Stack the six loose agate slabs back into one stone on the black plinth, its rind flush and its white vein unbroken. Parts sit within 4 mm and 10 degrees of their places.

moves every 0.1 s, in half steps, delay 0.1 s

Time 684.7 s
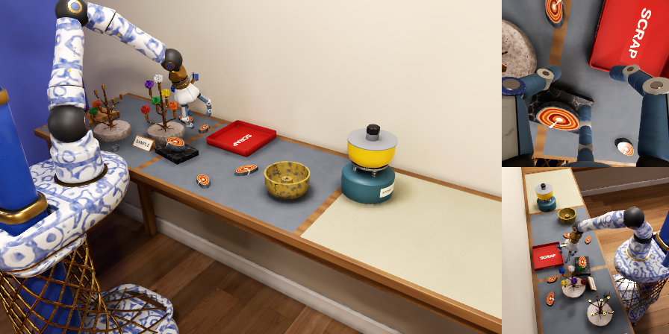C531 R443669626523594526566505425071t500457647i537522647m462522647e362566591

R528500575494448482500
R517504577490448487500
R507508579488448490500
R503510578486448491500e519542539
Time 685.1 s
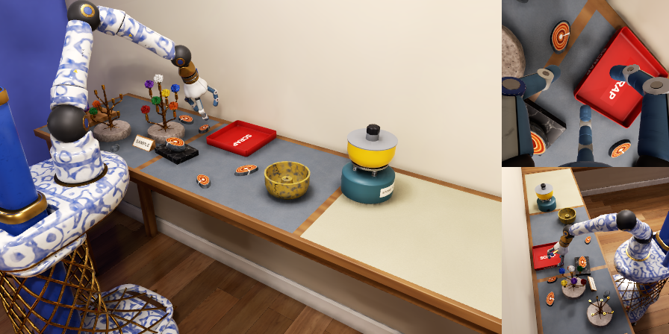C531 R449669641524592531587494451071t500457647i537522647m462522647e368571597

R497512578487448494500
R492512579485448496500t500499500i501500500m499500500
R486514577486450498500
R479514576484450500500
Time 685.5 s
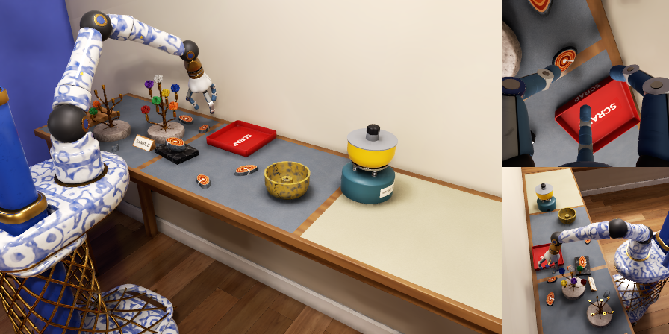C531 R449672660516595527599485494071t500457647i537522647m462522647e373581605

R467516571484452500500
R454516568483454502500
R439516564480458502500
R432518558480462502500
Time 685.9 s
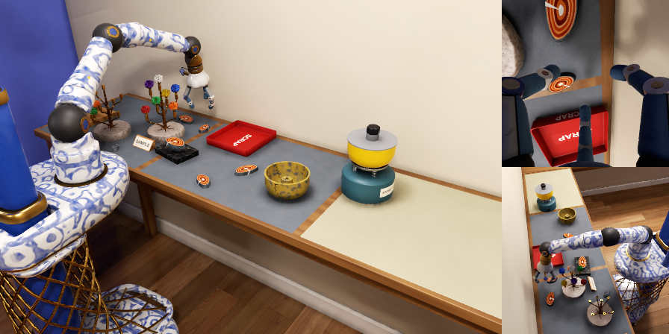C531 R441675676506598519594488532072t500456647i538522647m462522647e378592612

R430516546482470503500
R436512533485478503500
R454508521489486501500
R471506513494494501500
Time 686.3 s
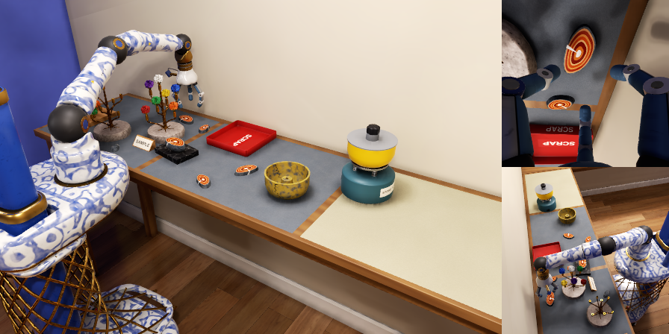C531 R427679686501600505584496554072t500456647i538522647m462522647e377603618

R489504504
R497500500
hold
R500498500500498500500
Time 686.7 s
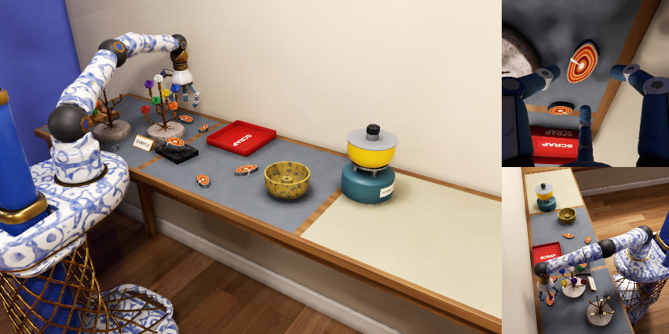C531 R423680688501600503582497557072t500456647i538522647m462522647e376605619

hold
hold
R500510500499500502500
R500522503497500500500
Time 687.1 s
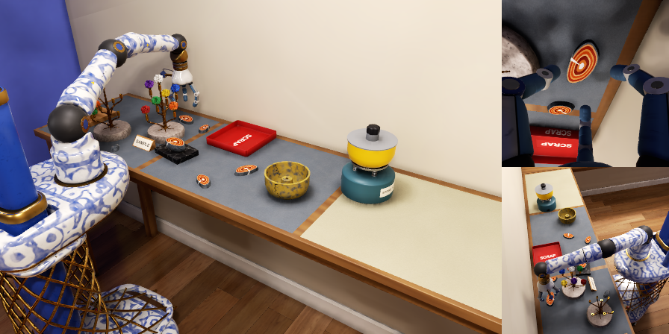C531 R423680688501600502582498558072t500456647i538522647m462522647e376605619

R500542503497500500500
R500558503496500502500t500503500i497499500m503498500
R502560501t500503499m503498499e505544512
R502552501t500506499i493496499m508496499
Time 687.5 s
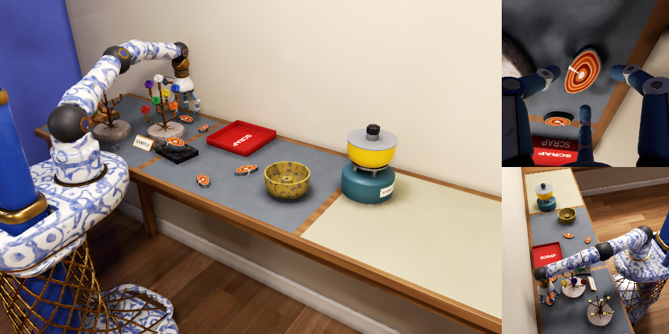C531 R423690688500600499582500558070t500457647i537521647m463521647e379612621

R497534500500500500500t500501500i499499500m501499500
R500518500t500504500i495497499m505497499
R500510500t500501500i499499500m501499500
Rt500507500i496498500m504498500
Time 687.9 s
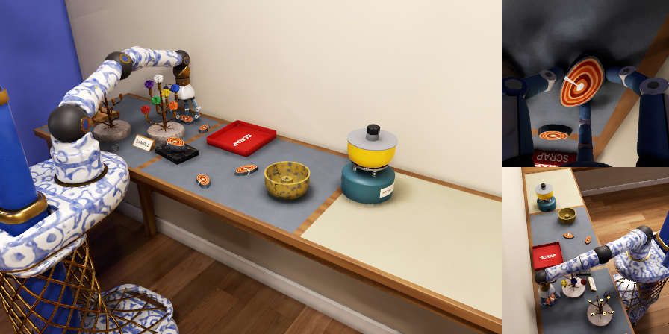C531 R423697688500600499582500557060t500462646i532519646m468519646e379617622

Rt500504500i497498500m499501500
Rt500500501i500499500m501500500
Rt500502499i496497499m505496499
Rt500506498i492494498m510493498
Rt500509497i489493497m511493497
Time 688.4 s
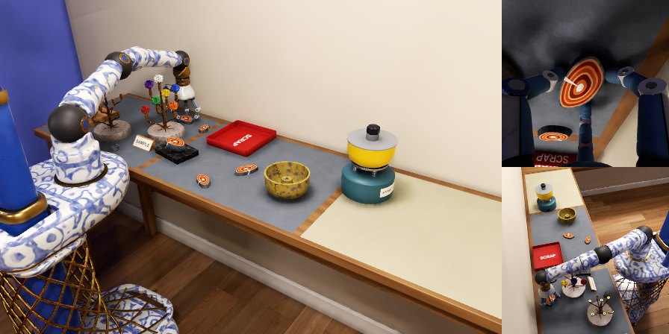C531 R423697688500600499582500558058t500463647i531518646m468519646e378617622

R501496498
R501486498m507494497
R501472498t500509498i493494497m506494498
R505450497504500498500i493493497
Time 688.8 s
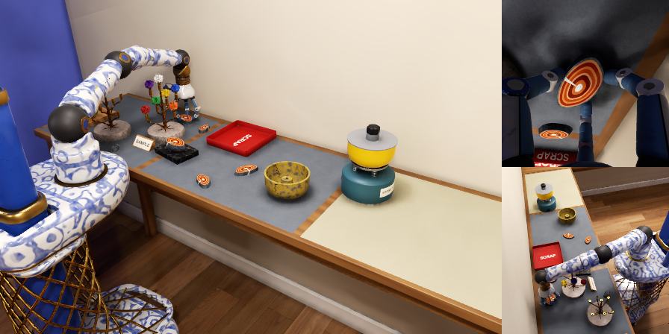C531 R423695688500600499582500558053t500463646i528518646m472517646e378616622

R509436495508502496500
R509444495508502496500
R509462495505500497500
R505482497i494492498m505493498
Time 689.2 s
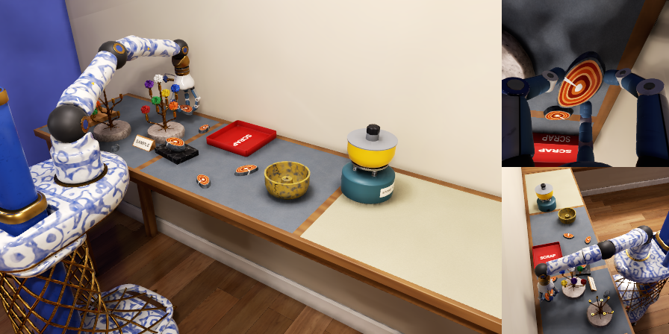C531 R425684687502600504582496557053t500463646i528518646m472517646e376607620

hold
hold
hold
R509492495503500500500
R522486489507500498500
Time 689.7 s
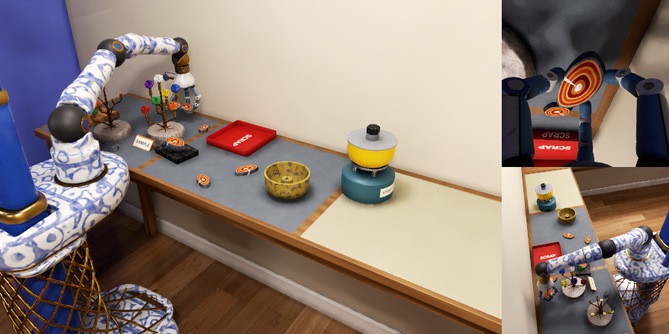C531 R425683687503600505582495557053t500463647i528517646m472517646e376605619

R541474479514502496500i495492497
R557464469518502494500
R565452456521502494500
R567446444521504494500e505432460
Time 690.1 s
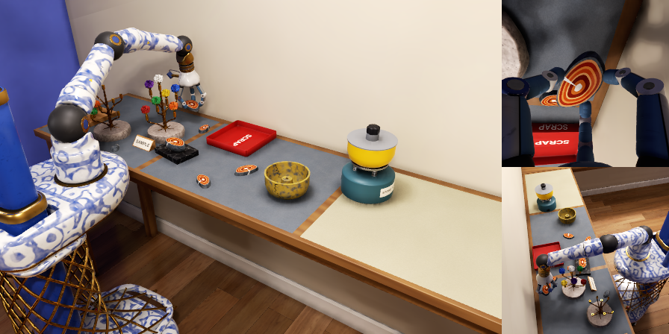C531 R432679684505599512582489556053t500463647i528517646m472517646e376597615

R556444432518504494500i495492498m504493498e500430453
R539446421514502496500e495428446
R523454410509502495500
R509462404506500492500
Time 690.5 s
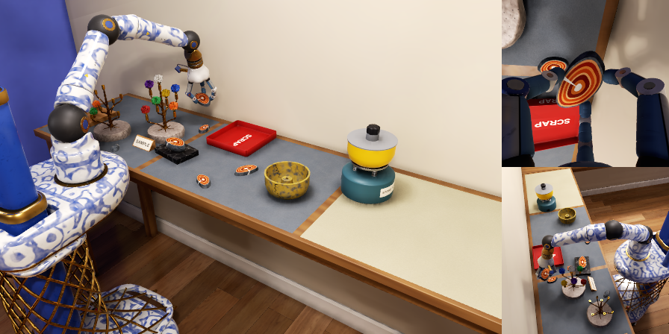C531 R445666669510596528583477551053t500462647i528517646m471516646e377581605

R496478401502496491500
R486492398498494490500
R478504398496494489500
R470512402493492489500i496492498m503494498
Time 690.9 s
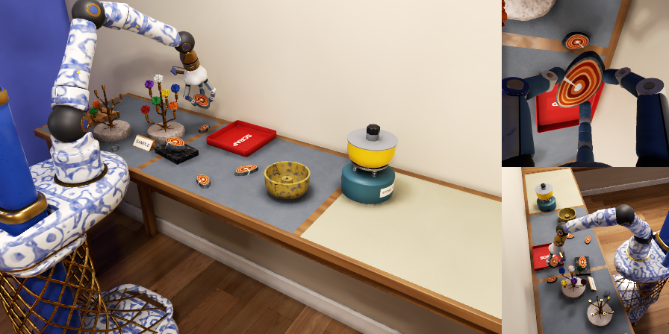C531 R445661647516594531580469552053t500462647i528516646m471516646e372566590

R461520406488488493500
R453524412483488496500e473476457
R446528421479488501500e472486474
R440534432474486507500
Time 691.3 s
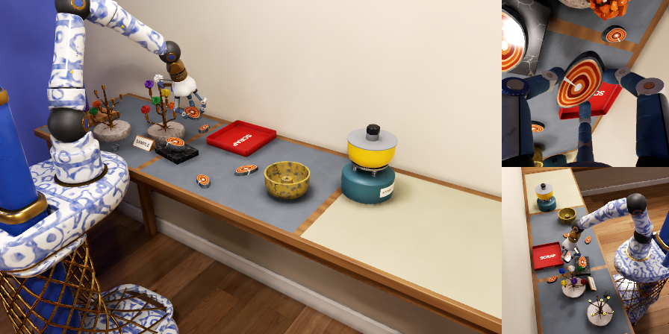C531 R438664629519594528574468559053t500462647i529516646m471516646e367558576

R442546444470486514500
R454556459469490519500
R471554476473494517500
R488544490481498513500
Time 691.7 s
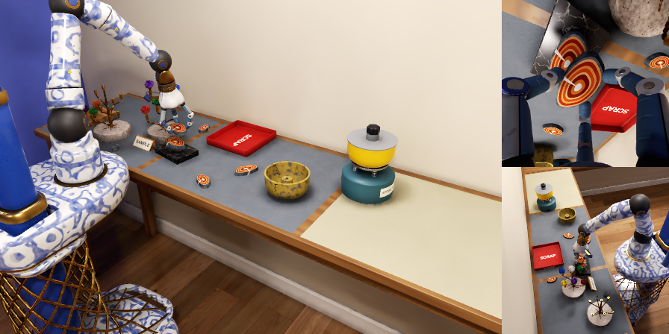C531 R424675613509599509569487572053t500462647i529516646m471516645e365559578

R497528495488500508500
R500514500493500505500
R500506500
hold
